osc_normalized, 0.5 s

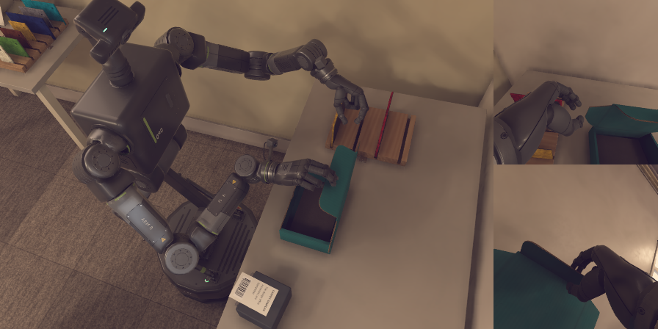R 566 -28 238, 91 -1 -42, 42 0 91, 27, tips 15 26 124, 24 68 125, 5 68 125, -10 41 62, -22 39 56. L 572 202 228, 25 -66 -71, -94 -34 -1, 18, tips 15 -31 123, 23 -65 125, 6 -65 124, -10 -40 64, -22 -39 58. Base. Camera 669 -573 1174, -30 47 -83, 93 36 -12

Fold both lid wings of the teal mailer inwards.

[-0.091, -0.023, 0.038, 0.003, 0.041, 0.007, 0.45, 0.000, 0.000, 0.000, 0.000, 0.000, 0.000, 0.006, -0.006, 0.001, 0.001, 0.001, 0.014, -0.003, 0.001, 0.011, 0.000, 0.000, 0.000, 0.000, 0.000, 0.000, 0.45, 0.000, 0.000, 0.000, 0.000, 0.000, 0.000, 0.000, 0.000, 0.000, 0.000, 0.000, 0.000, 0.000, 0.000, 0.000, 0.000, 0.000, 0.000]
